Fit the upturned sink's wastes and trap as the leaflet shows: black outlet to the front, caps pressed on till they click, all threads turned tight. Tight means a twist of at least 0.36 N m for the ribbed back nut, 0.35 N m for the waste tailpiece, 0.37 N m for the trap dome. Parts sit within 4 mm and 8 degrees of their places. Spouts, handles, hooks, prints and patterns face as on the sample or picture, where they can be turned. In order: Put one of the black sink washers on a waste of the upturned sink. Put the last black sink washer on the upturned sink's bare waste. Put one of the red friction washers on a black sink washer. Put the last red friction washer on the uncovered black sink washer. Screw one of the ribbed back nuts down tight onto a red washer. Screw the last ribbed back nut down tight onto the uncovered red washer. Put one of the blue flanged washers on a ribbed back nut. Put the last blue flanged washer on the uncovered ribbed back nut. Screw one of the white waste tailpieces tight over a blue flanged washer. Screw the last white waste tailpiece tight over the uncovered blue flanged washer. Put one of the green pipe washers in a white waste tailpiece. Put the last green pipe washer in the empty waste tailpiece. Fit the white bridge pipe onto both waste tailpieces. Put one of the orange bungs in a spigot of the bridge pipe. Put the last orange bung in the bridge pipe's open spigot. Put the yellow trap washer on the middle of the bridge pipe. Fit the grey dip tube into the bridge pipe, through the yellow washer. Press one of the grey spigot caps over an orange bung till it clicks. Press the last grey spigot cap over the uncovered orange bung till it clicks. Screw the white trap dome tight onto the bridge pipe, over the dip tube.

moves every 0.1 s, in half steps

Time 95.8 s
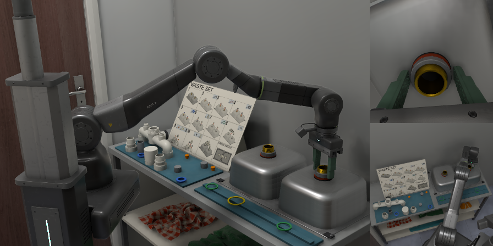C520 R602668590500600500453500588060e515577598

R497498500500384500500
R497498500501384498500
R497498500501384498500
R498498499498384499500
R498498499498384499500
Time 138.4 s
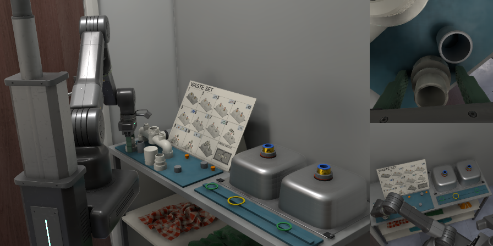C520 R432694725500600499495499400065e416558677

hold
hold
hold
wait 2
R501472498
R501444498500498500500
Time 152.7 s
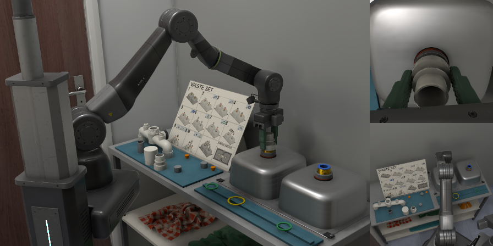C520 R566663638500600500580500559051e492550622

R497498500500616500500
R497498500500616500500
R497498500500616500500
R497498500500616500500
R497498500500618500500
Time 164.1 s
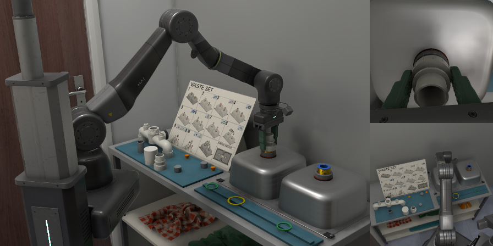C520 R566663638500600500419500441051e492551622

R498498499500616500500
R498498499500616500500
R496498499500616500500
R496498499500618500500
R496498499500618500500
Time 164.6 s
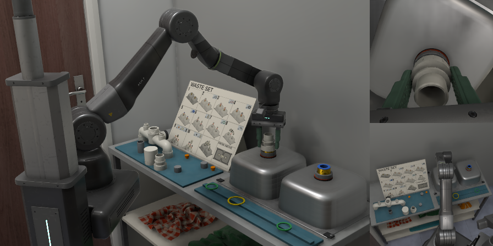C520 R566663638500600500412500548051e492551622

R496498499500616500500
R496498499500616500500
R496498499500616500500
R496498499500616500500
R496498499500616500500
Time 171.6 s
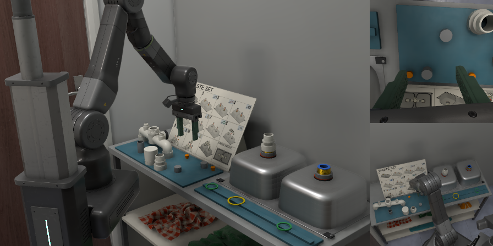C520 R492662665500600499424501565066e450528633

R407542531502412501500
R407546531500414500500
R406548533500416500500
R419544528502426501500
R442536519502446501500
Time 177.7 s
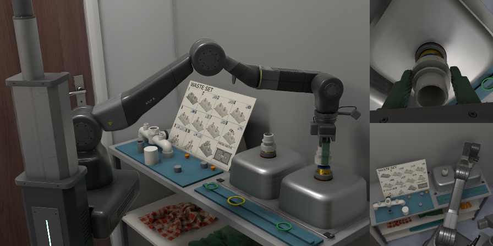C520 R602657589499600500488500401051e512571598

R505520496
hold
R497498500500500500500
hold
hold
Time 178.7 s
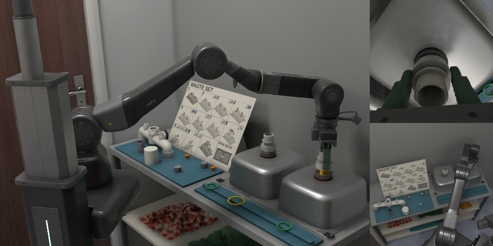C520 R602661590500600500488500401051e514574598

R497508500
R498504499
hold
hold
R498502499500550500500
R497502500500600500500
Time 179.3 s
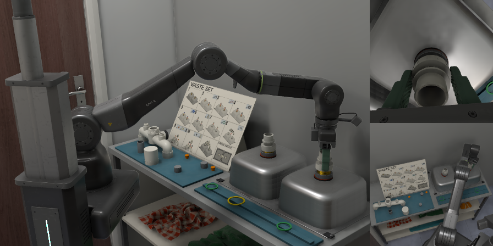C520 R602661590500600500473500404051e514575598

R497502500500614500500
R497502500500616500500
R497502500500618500500
R497502500500618500500
R498502499500618500500
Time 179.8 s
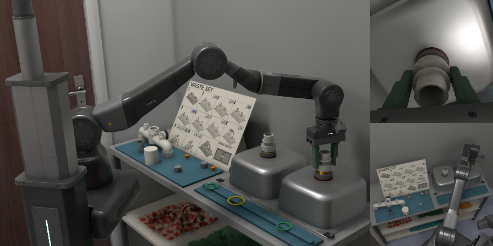C520 R602661590500600500402500481051e514574598

R498502499500618500500
R498502499500618500500
R500502500500618500500
R500502500500618500500
R500502500500616500500
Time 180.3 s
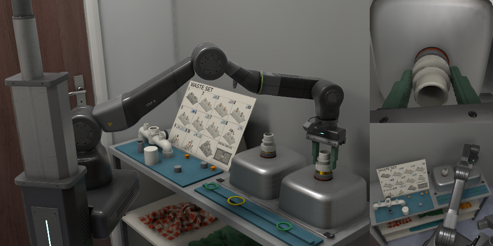C520 R602662590500600500440500580051e514575598

R500502500500616500500
R500502500500618500500
R500502500500618500500
R498502499500618500500
R498502499500618500500
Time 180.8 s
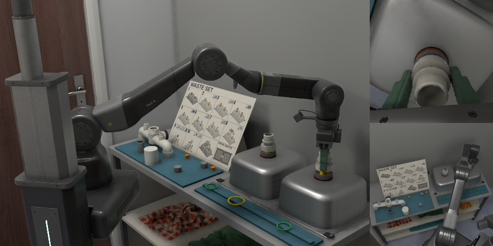C520 R602662590500600500546500589051e514575598

R498502499500618500500
R498502499500618500500
R498502499500618500500
R498502499500618500500
R498502499500618500500
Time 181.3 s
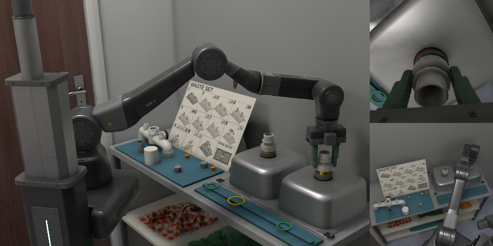C520 R602662590500600500600500497051e514575598

R498502499500618500500
R498502499500616500500
R498502499500616500500
R498502499499610502510
R498502499499568502508
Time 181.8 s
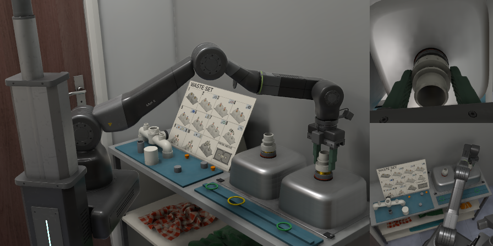C520 R602662590500600500544500410051e514575598

R498500499500524500500
hold
R497498500500492500500
R497498500500450500500
R499498502500406500500
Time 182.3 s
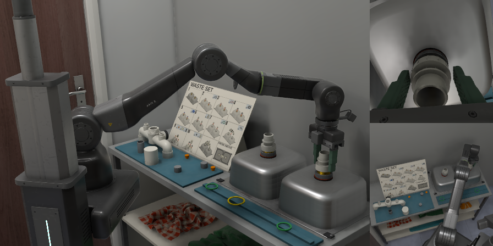C520 R602662589500600500549500413059e514575598

R497498500501388498500
R497498500501384498500
R498496499500384500500
R498498499500384500500
R497500500500384500500
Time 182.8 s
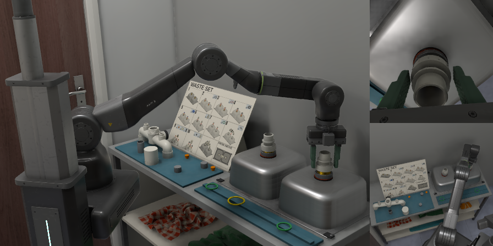C520 R602662589500600500600500505059e514575598

R497498500500384500500
R499498502500384500500
R498498499500384500500
R497498500500384500500
R497498500500384500500
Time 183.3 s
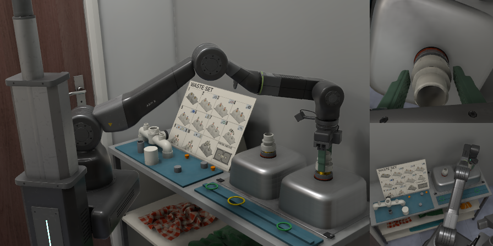C520 R602662589500600500540500592059e514575598

R497498500500384500500
R498498499500384500500
R498498499500384500500
R497500500500384500500
R497498500500384500500
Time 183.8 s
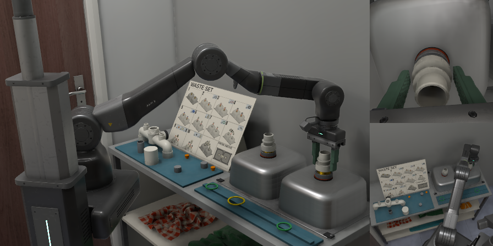C520 R602662589500600500435500576059e514575598

R497498500500384500500
R498498499500384500500
R498498499500384500500
R497498500500384500500
R497498500501382498500
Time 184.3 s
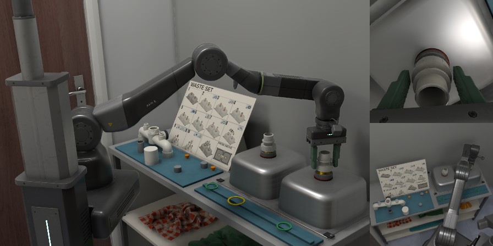C520 R602662589500600500403500475059e514575598

R497498500501382498500
R498498499500384500500
R498500499500384500500
R497500500500392500479
R497498500500434500500
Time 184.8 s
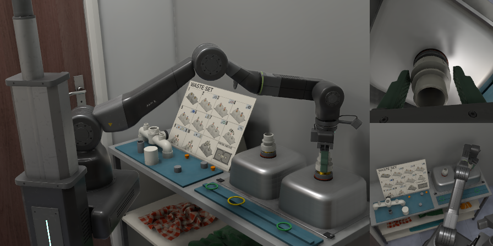C520 R602662589500600500479500402059e514575598

R499496502500478500500
hold
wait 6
R497498500
hold
hold
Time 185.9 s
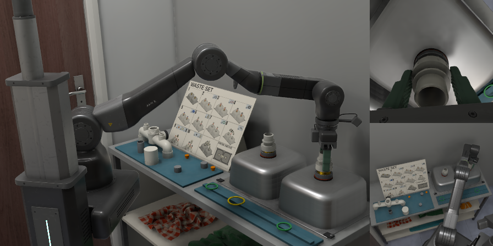C520 R602662590500600500488500401051e514575598

R496498502500550500500
R496498502500600500500
R496498502500614500500
R496498502500616500500
R496498502500618500500
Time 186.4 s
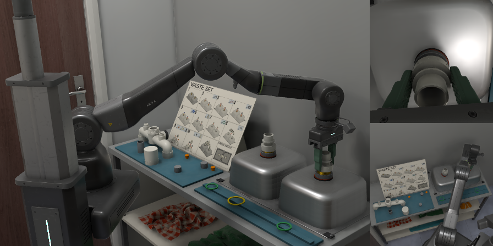C520 R602662589500600500413500450051e514575598

R496498502500618500500
R496498502500616500500
R496498502500616500500
R496498502500618500500
R496498502500618500500
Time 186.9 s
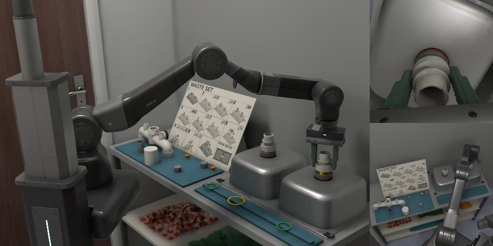C520 R602662589500600500417500556051e514574598

R498498503500616500500
R498498503500616500500
R499498502500618500500
R499498502500618500500
R499498502500616500500
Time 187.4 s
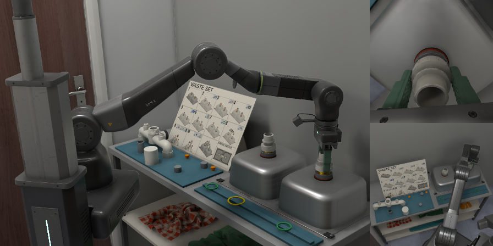C520 R602662590500600500514500599051e514574598

R499498502500616500500
R499498502500618500500
R497498500500618500500
R497498500500616500500
R497498500502616501500
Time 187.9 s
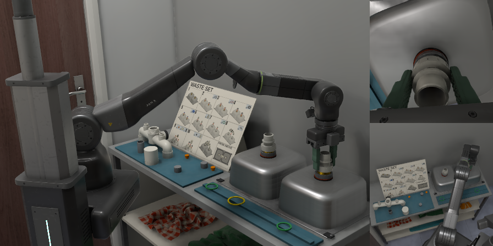C520 R602662590500600500595500530051e514574598

R497498500502616501500
R497498500500616500500
R497498500500616500500
R497498500500616500500
R497498500500616500500
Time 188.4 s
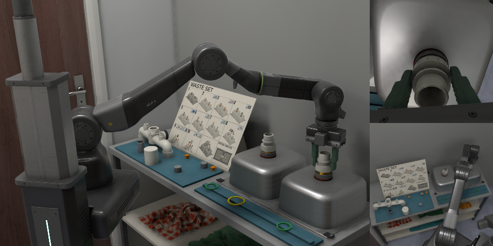C520 R602663590500600500569500428051e514575598

R497498500500608500510
R497498500500568500509
hold
hold
R497498500500492500500
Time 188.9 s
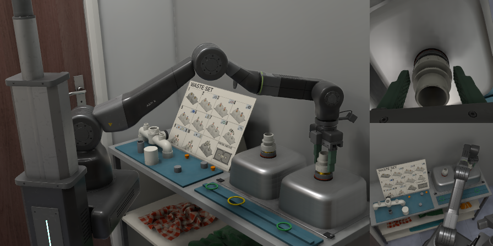C520 R602662590500600500535500406060e514575598

R498498499500450500500
R498498499500406500500
R497498500500388500500
R497498500500384500500
R497498500500384500500
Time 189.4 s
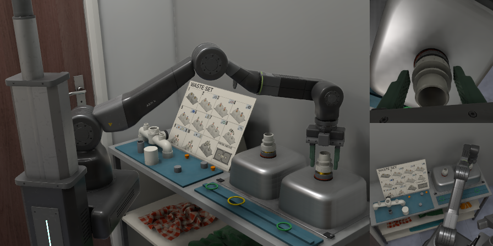C520 R602662590500600499596500471060e514575598

R497500500502384501500
R498498499502384501500
R498498499501384498500
R497498500501384498500
R497498500500384500500
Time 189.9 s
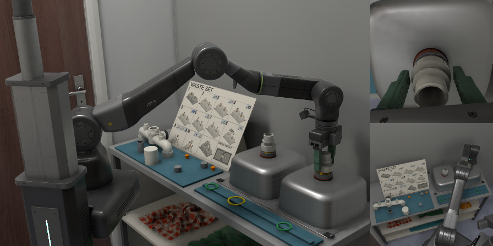C520 R602662590500600500568500574060e514575598

R497500500500384500500
R497498500500384500500
R498498499500384500500
R498498499500384500500
R497498500500384500500
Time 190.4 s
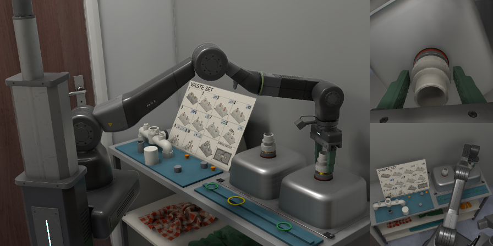C520 R602663590500600500464500593060e514575598

R497498500500382500500
R497498500500382500500
R498498499501384498500
R498498499501384498500
R497498500498384499500
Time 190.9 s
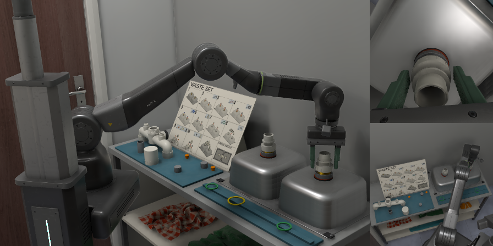C520 R602663590500600500400500507060e514575598

R497498500498384499500
R497498500500384500500
R498498499500384500500
R498500499500384500500
R497498500500384500500
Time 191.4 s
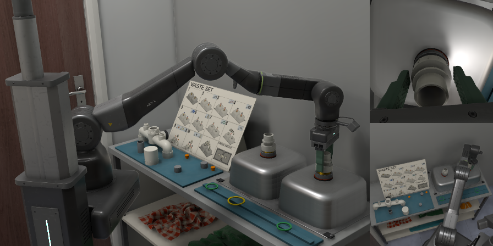C520 R602663590500600500450500413060e514575598

R497498500500392500478
R497498500500434500500
R498498499500478500500
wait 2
R499498502
hold
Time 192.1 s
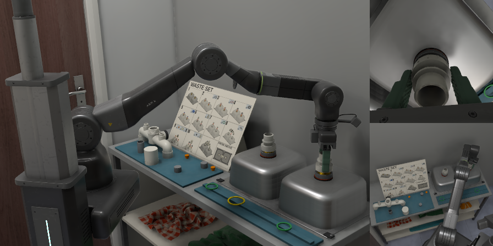C520 R602663590500600500488500401051e514575598

hold
R499498502500550500500
R499498502501600498500
R500498500501614498500
R498498499500616500500
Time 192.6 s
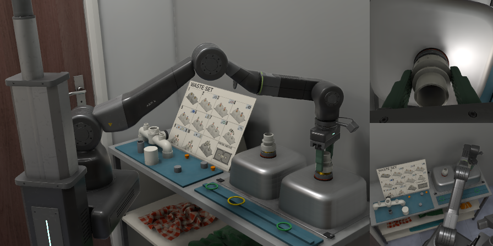C520 R602663590500600500427500432051e514575598

R498498499500616500500
R497498500500616500500
R497498500500616500500
R497498500500616500500
R497498500500618500500
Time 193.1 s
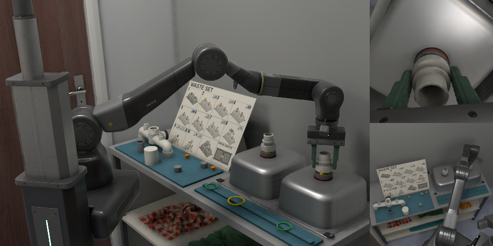C520 R602663590500600500407500536051e514575598

R496498499500618500500
R496498499500616500500
R496498499500616500500
R496498499500616500500
R494498501500616500500
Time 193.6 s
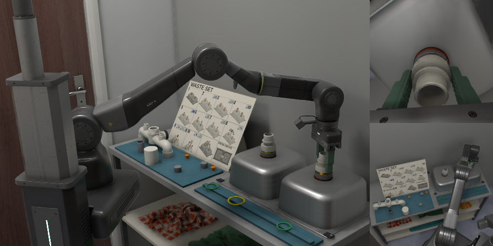C520 R602663590500600500492500600051e514575598

R494498501499616502500
R496498502499616502500
R496498502500616500500
R496498502500616500500
R496498502499616502500
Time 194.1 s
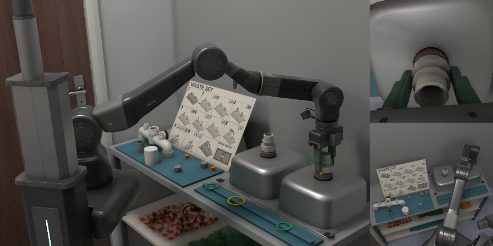C520 R602663589500600500586500551051e514575598

R496498502500616500500
R496498502500616500500
R496498502502616501500
R498498503502616501500
R498498503502616501500
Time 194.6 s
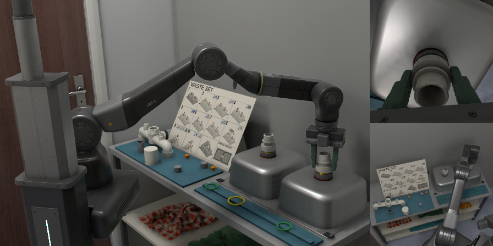C520 R602663589500600500583500445051e514575598

R498498503500616500500
R498498503502608501510
R499498502502568501508
hold
hold
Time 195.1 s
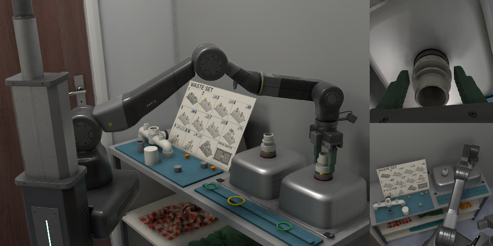C520 R602663590500600500534500406061e514575598

R497500500500492500500
R497498500500450500500
R497498500500406500500
R497498500500388500500
R497498500500384500500
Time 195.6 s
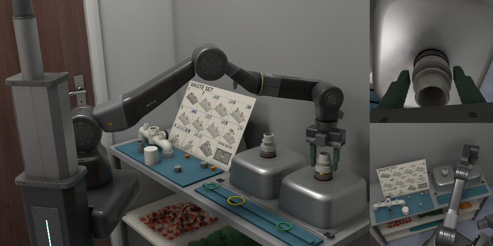C520 R602663590500600500587500451059e514575598

R497498500500384500500
R498498499500384500500
R498498499502384501500
R497498500502384501500
R497498500501384498500
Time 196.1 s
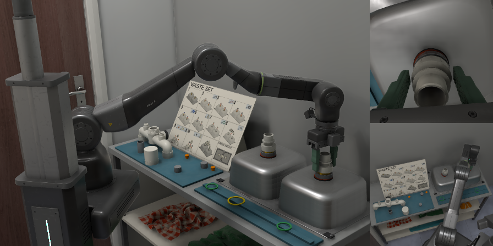C520 R602663590500600500582500557059e514575598

R497498500501382498500
R498498499500382500500
R498500499500384500500
R497498500500384500500
R497498500500384500500
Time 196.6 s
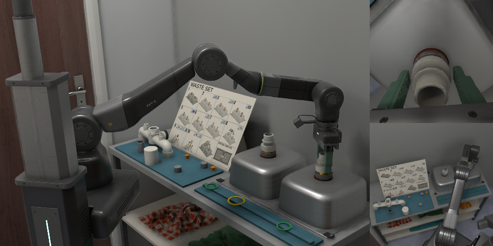C520 R602663590500600500485500599059e514575598

R497498500500384500500
R497498500500384500500
R497498500498384499500
R498498499501384498500
R498498499500384500500
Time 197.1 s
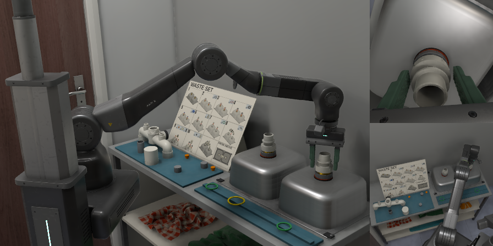C520 R602663590500600500404500529059e514575598

R498498499500384500500
R499498502500384500500
R497498500500384500500
R497498500501384498500
R498498499501384498500
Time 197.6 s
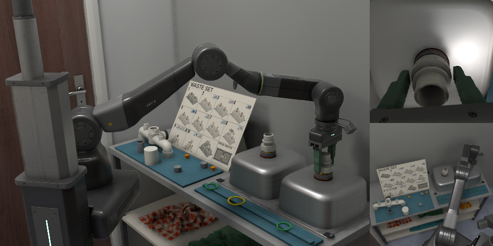C520 R602663590500600500432500427059e514575598

R498498499500384500500
R497500500500392500478
R497498500500434500500
R497498500500478500500
hold
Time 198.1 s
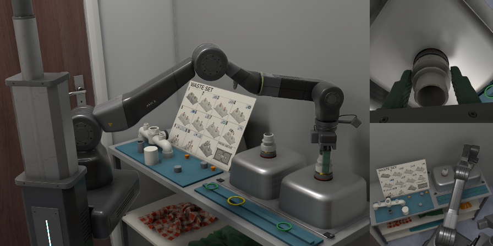C520 R602663590499600500488500401051e514575598

hold
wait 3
R499500502500548500500
R499500502500598500500
R497500500500616500500
R497500500498616499500
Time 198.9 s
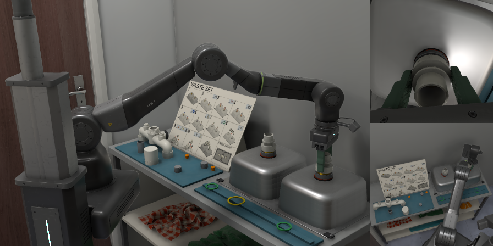C520 R602663590500600500434500424051e514575598

R497500500498616499500
R497500500500616500500
R497500500500616500500
R497500500500616500500
R497500500500616500500
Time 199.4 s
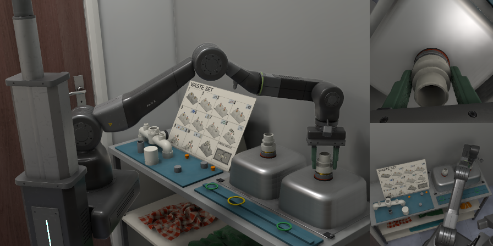C520 R602663590500600500403500526051e514575598

R497500500500618500500
R496500499500618500500
R496500499500616500500
R496500499500616500500
R496500502500616500500
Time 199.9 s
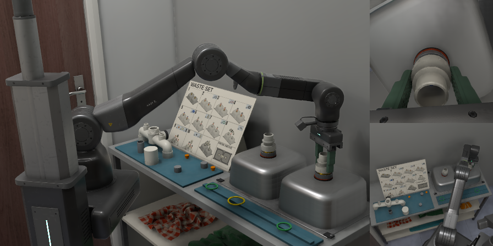C520 R602663590500600500481500598051e514575598

R496500502500616500500
R496500502500616500500
R496500502500616500500
R496500502500616500500
R496500502500616500500
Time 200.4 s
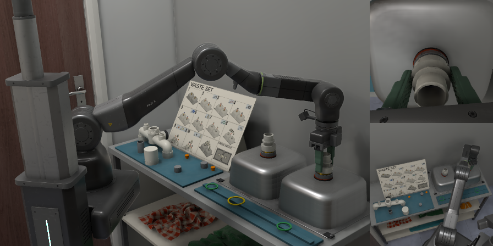C520 R602663589500600500580500560051e514575598

R496500502500616500500
R496500502500616500500
R496500502500616500500
R498500503500616500500
R498500503500618500500
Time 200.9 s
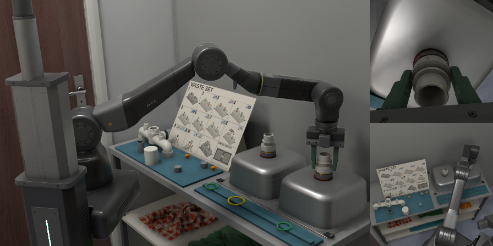C520 R602663590500600500590500456051e514575598

R496498499500620500500
R496498499500616500510
R496498499500574500507
R497498500500530500500
hold
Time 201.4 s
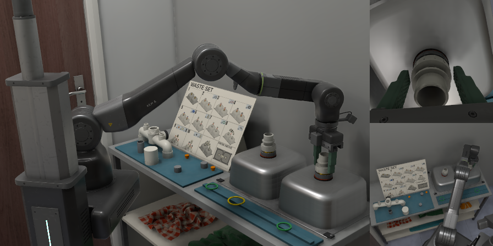C520 R602664590500600500536500407059e514575598

R497498500500498500500
R497498500500464500500
R498498499500430500500
R500498500500414500500
R498498499501412498500
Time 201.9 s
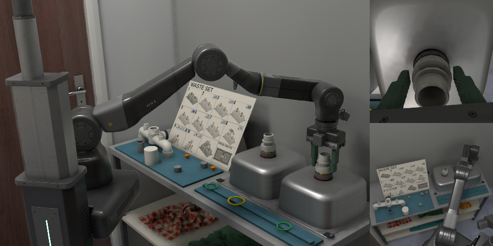C520 R602663590500600500572500431059e514575598

R497498500501412498500
R497498500500418500478
R497500500500450500500
R497500500500484500500
hold
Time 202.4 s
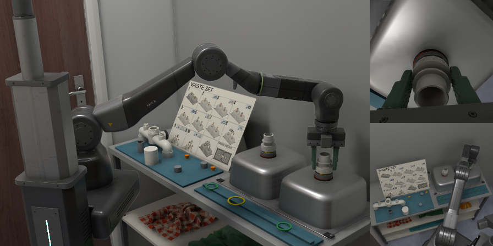C520 R602664590500600500598500480051e514575598

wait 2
R497498500500504500500
R497498500500524500500
R497498500500544500500
R497498498500540500500
hold
